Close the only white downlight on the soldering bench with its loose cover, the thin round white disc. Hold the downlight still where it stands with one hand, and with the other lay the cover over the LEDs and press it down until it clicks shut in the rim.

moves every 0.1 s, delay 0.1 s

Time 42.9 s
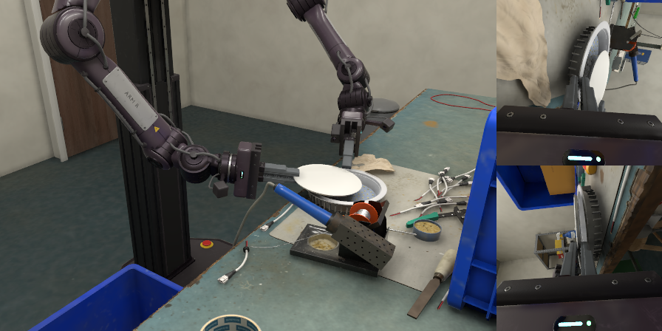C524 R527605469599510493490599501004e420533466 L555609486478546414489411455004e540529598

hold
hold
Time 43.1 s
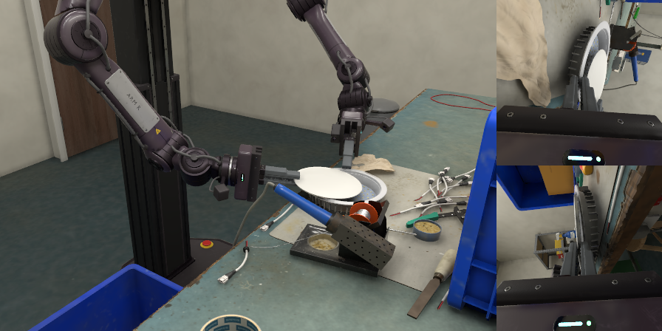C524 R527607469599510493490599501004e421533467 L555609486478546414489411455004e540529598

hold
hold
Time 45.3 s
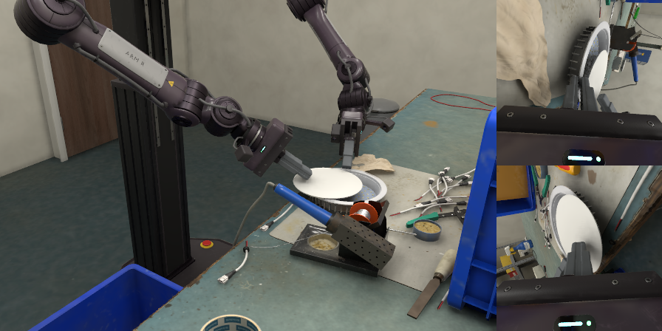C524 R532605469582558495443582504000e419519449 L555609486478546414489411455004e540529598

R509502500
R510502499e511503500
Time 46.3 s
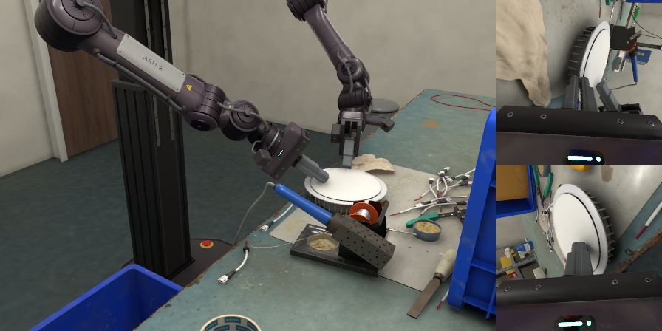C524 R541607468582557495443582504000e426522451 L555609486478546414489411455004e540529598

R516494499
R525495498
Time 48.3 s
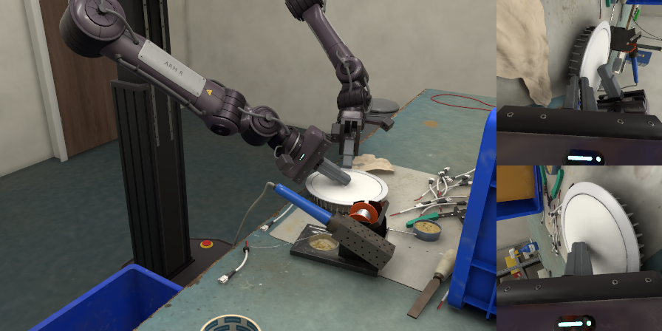C524 R552607467584554495446584504000e435526454 L556609487479547414489412454003e540529598

R497498501
R494487501
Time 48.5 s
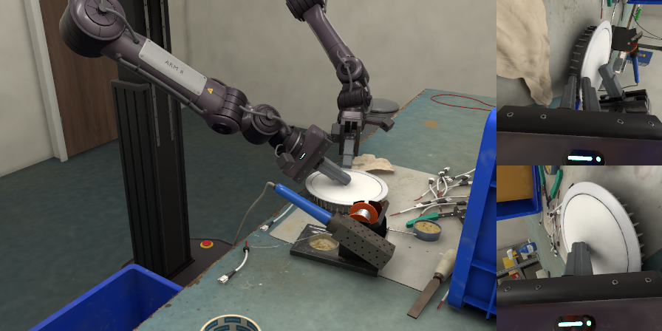C524 R552607467582557495443582504000e434525453 L556610487479547415489412454019e540529598

R482474502
R468467503500500500540 L498496503
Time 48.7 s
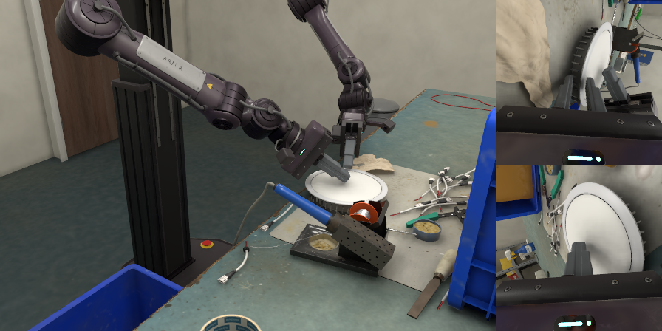C524 R551603467582557495443582504000e433524452 L556610486479547415489412454019e540529598

R461467504500500500540 L500492511
R462468504500500499540 L504486520499500500540
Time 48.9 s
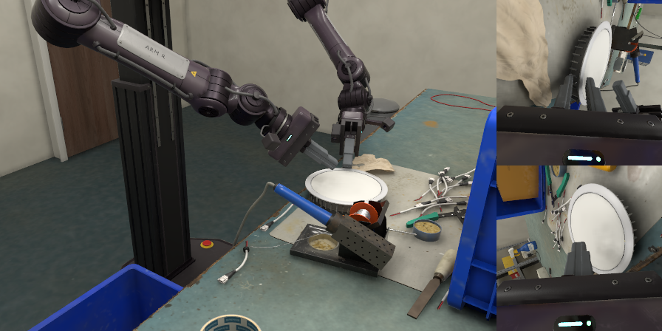C524 R543596467581558495442582504000e425520448 L555609487479548415489412454019e541529599

R464469503500500499540e472472486 L507475526499500500540
R465471503500500500540 L508465529500500500540
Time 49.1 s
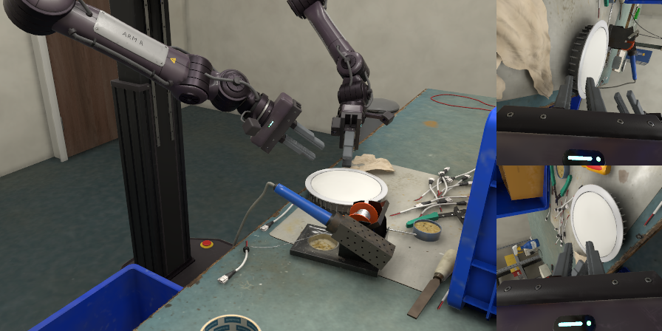C524 R532587468582557495443582504033e415511443 L557603493479547414489412454019e542526608

R471475503500500500540 L507460530500500500540
R478482503500500500540 L505461528500501500540
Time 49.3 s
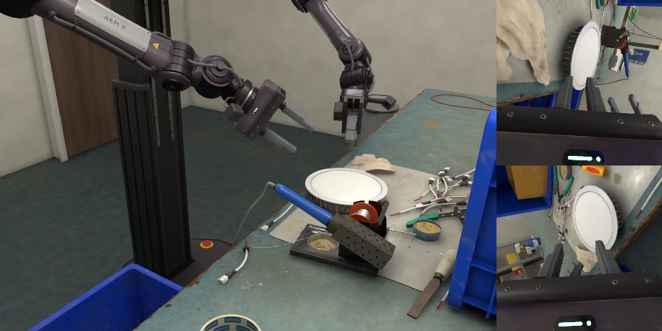C524 R527583468581558495442582504055e412507442 L559597498479547414489412454022e542524613

R488490501500500500540 L503475517500501500540
R496497500500500500533 L501492506499500500540
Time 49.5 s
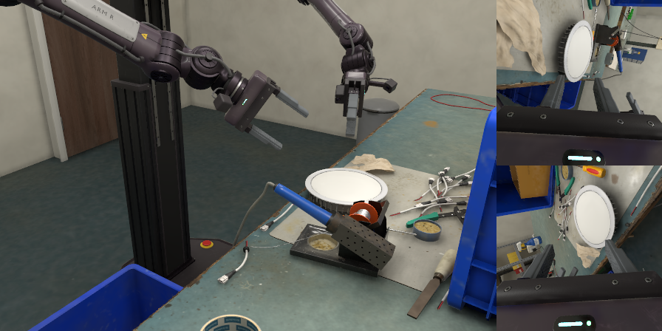C524 R522579469581558495442582504091e407502440 L560588505479548415488412454058e544518624

L500500500499500501540
L500500499500500501540
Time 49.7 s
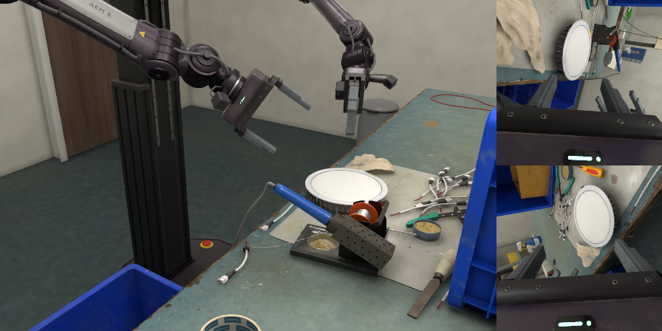C524 R522579469581558495442582504110e407502440 L560588505479547414489412454081e544519624

L499499500500500500529
hold
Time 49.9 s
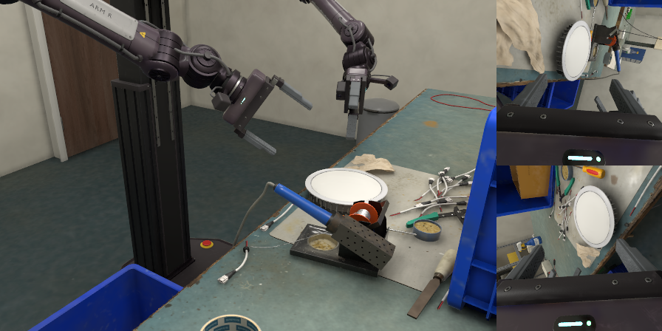C524 R523579469581558495442582504110e407502440 L560588504479547415489412454102e544519623

hold
hold
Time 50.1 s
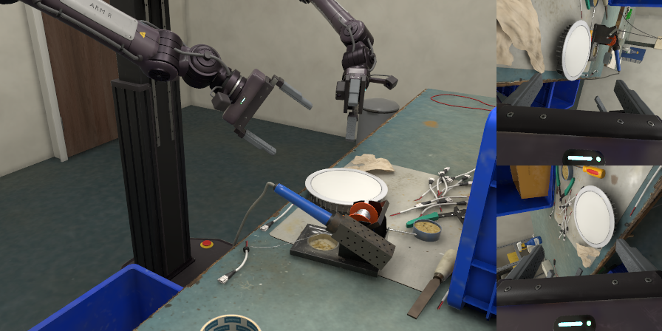C524 R522579469581558495442582504110e407502440 L560588504479547414489412454110e544518624

hold
L499500500
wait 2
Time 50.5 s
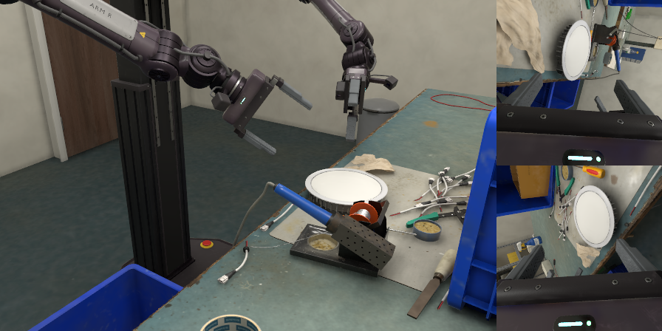C524 R522579469581558495442582504110e407502440 L560588504479547414489412454110e544519624

R498500500 L499500500
hold
hold
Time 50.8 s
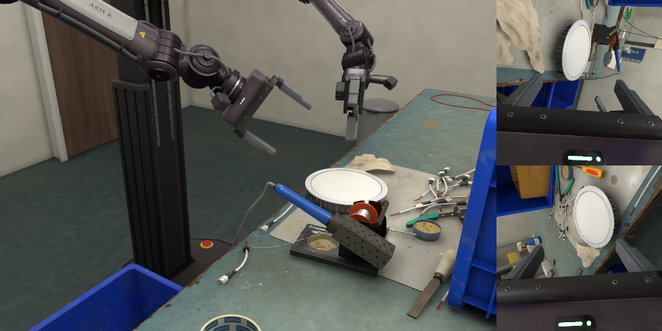C524 R522579469581558495442582504110e407502440 L560589504479547414489412454110e544519623

hold
hold
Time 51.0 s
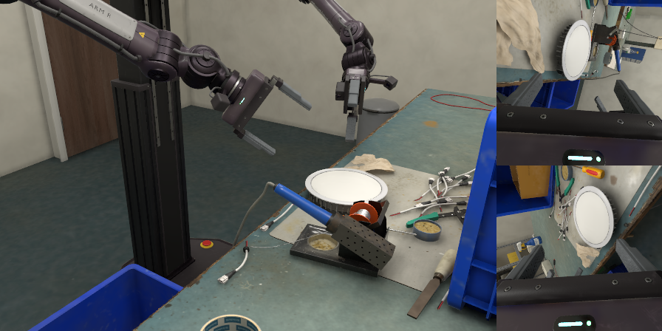C524 R522580469581558495442582504110e407502440 L560589504479547414489412454110e544519623

hold
hold
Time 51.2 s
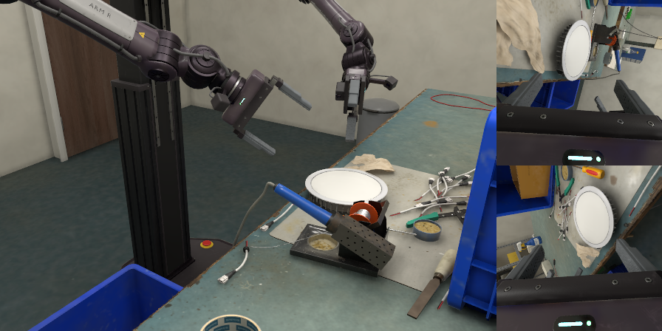C524 R522580469581558495442582504110e407502440 L560589504479547414489412454110e544519623

hold
hold
